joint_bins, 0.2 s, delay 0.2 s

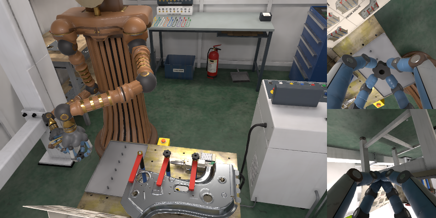R joints 12 -22 20 112 61 -79 -116, 467 -280 -6, 58 58 -57, -7 74 67, 6, tips 0 -14 178, 11 -2 179, 1 11 179, -10 -1 179. L joints 23 89 -92 84 89 -87 157, 752 35 306, 1 0 -100, 10 -100 0, 35, tips 0 29 177, 27 1 178, 0 -26 177, -27 0 178. Torso joints 242. Base. Camera 1513 614 1233, -78 -12 -62, -12 99 -5

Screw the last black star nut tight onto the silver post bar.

128 128 128 124 128 130 125 0 128 128 128 128 128 128 128 128 128 128 128 128 151 128 129 143 128 128 133 27 128 128 128 128 128 128 128 128 128 128 128 128 134 128 128 128
